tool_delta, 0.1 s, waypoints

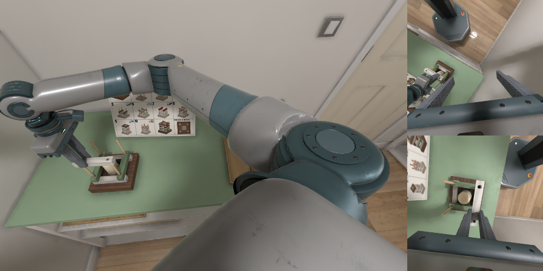R -409 507 303, 0 100 -1, 8 -1 -100, 21. L -564 245 66, 0 100 0, -70 0 -72, 128. Base. Head -46 50. Camera 1485, 0 77 64, 100 0 0

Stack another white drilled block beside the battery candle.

R499500526502501499480 L500499500500500500500 B500500501 E504499
